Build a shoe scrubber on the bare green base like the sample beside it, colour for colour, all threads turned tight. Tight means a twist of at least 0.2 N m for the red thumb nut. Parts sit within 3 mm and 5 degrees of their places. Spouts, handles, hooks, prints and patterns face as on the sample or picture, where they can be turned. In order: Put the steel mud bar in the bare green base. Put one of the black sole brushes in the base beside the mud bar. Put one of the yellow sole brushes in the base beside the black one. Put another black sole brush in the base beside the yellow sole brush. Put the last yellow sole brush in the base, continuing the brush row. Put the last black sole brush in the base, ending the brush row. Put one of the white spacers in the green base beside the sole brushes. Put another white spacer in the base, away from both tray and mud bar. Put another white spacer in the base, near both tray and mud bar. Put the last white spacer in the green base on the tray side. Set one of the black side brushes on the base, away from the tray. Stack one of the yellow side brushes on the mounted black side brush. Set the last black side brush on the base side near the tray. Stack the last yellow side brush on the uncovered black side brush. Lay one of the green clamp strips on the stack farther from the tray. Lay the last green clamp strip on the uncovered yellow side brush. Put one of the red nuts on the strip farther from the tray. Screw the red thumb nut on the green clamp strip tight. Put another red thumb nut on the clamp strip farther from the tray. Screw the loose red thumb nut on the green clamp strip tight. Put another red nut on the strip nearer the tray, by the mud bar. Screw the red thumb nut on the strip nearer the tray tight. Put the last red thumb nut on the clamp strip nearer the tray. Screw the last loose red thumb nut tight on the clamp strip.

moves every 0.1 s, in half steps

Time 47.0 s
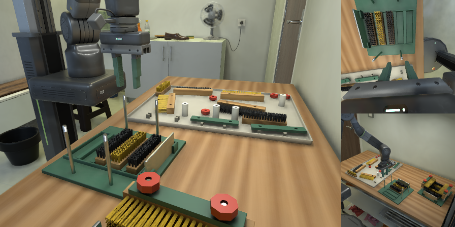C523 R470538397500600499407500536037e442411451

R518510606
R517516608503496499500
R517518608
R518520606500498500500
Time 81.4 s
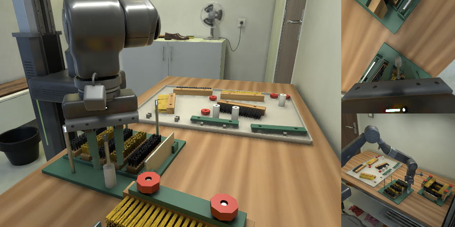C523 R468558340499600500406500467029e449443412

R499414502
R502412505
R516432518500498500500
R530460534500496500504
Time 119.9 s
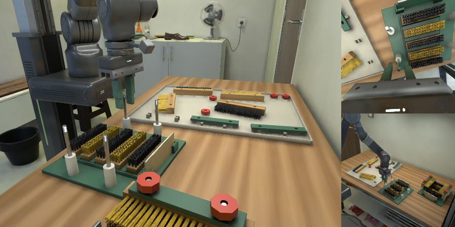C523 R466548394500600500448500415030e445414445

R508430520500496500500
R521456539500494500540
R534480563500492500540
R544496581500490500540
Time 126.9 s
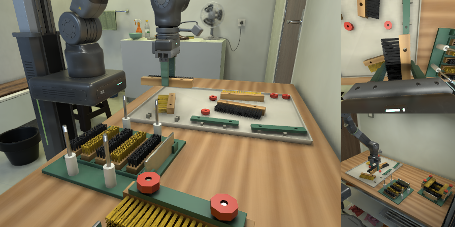C523 R492544426500600500475500403063e455411467

R460472408499506502500
R460472408500504500500
R459472405498504499500
R459476405497506501500
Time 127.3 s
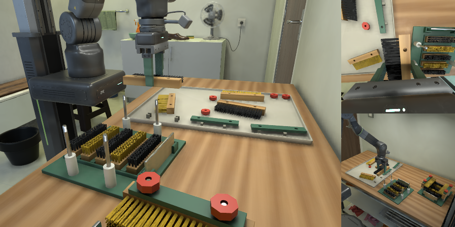C523 R483538405500600500471500404063e448411458

R458484407497506501500
R459494405
R459498405499504502500
R459498405499506502500
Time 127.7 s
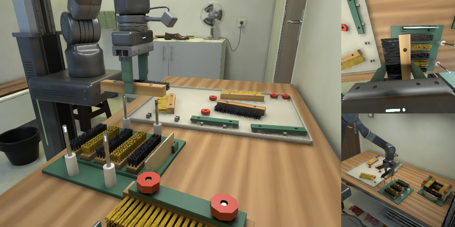C523 R475537387499600499468499405063e446414447

R459498405498506499500
R459498405498506499500
R459498405497506501500
R460498408497504501500
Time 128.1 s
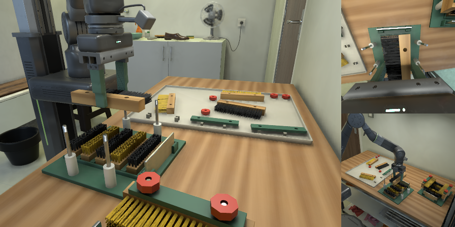C523 R465537362499600499463499407063e443420434

R464500418498504499500
R467502434498504499500
R479508457
R490512480
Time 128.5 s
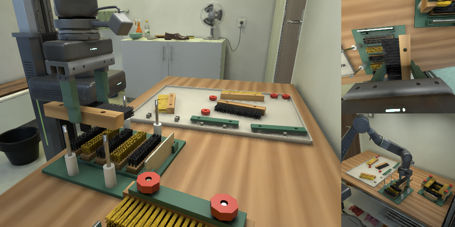C523 R460539349500600498462498408063e441426424

R496506494
hold
R499498502
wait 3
R500498504
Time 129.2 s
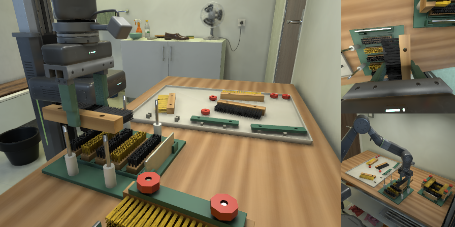C523 R459539349499600498462498408063e441427423

R499498506
hold
hold
hold
R499506502502502501500
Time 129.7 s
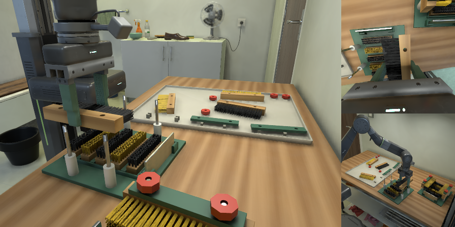C523 R459539349499600498462498408063e441427424

R501514503
R501514503
R499510502
R499512502
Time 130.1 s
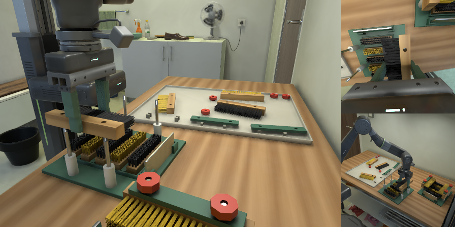C523 R460543349499600499461499408063e442428422

R499512502
R498512504
R498512504
R498510504
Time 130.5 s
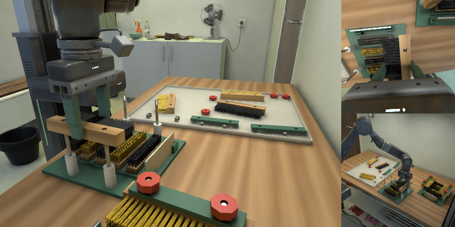C523 R460546349499600499461499408063e443430421

R501506503
R501502503
hold
hold
R498504504
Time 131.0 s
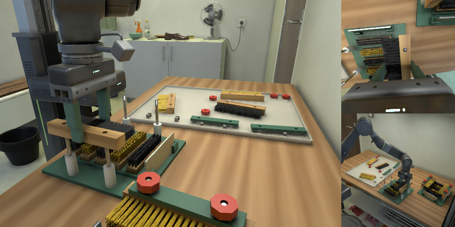C523 R460547349499600499461499408063e443430420

R499514502503500499500
R499526502
R499536502
R499534502
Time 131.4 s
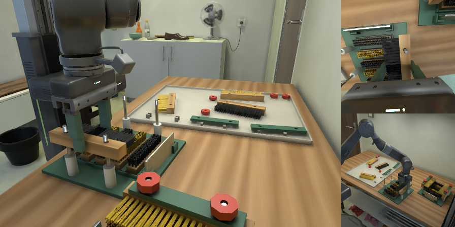C523 R460553349499600500461500408063e444434418

R499528502
R498522504
R499514502
hold
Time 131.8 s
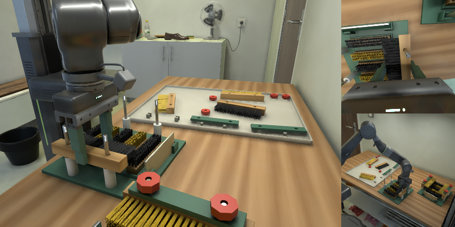C523 R460558349499600500461500408063e445436415

R499500502
hold
hold
R498498504500500500511
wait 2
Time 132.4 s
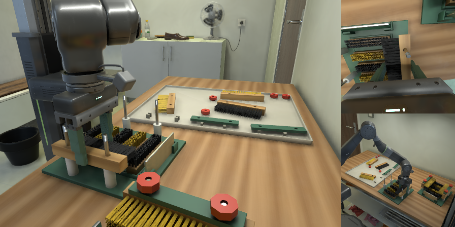C523 R460559349500600500461500408065e445436415

hold
R499498502
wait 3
R499488502
R499472502
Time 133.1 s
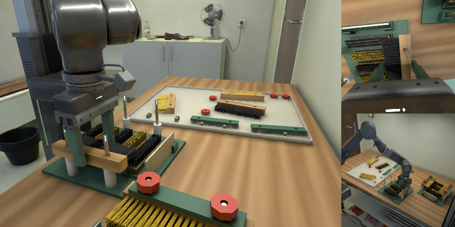C523 R460558349499600500461500408074e445436416

R502450505
R508432511
R522424528
R539426548500498500503
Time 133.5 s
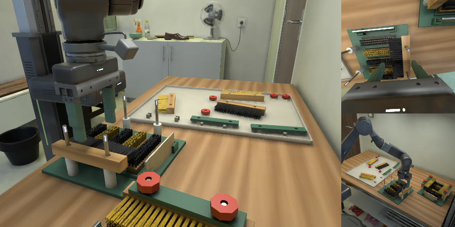C523 R462545352499600500461500408074e444429423

R551448564
R559474572503496499500
R565490577
R568496581500496500500
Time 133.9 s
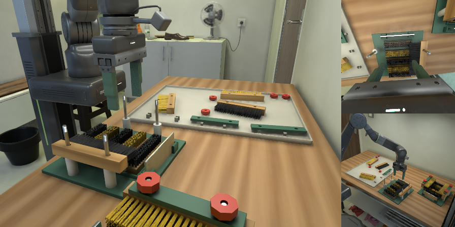C523 R475537367500600501463501407077e448422434

R569500584
R569498584500498500500
R569498584501496498500
R569498584501496498500
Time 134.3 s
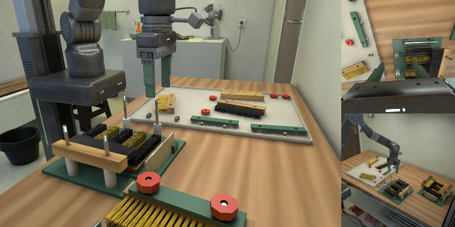C523 R491537385499600500466500406077e454418445

R569502584500496500500
R567510583500496500500
R568516581
R566520580501498498500
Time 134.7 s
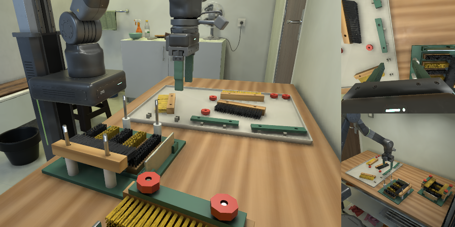C523 R506540403499600500468500405077e461418454

R565522582501496498500
R565522582501496498500
R566522580500496500500
R568522581500496500500
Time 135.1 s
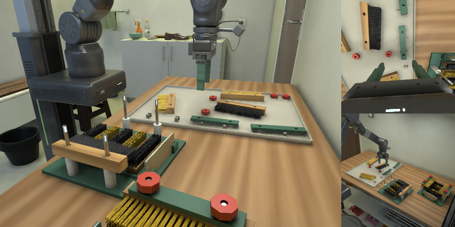C523 R521545421499600500471500404077e470421462

R568522581501496498500
R566522580
R567522578501498498500
R567522578500496500500
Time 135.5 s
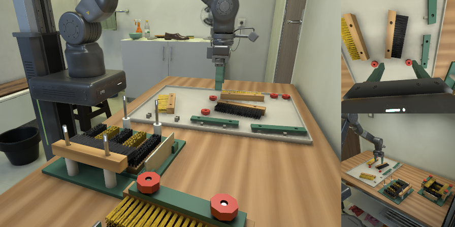C523 R537550438500600500473500404077e479426471

R566522580500496500500
R566522580501496498500
R566522580501496498500
R565522577
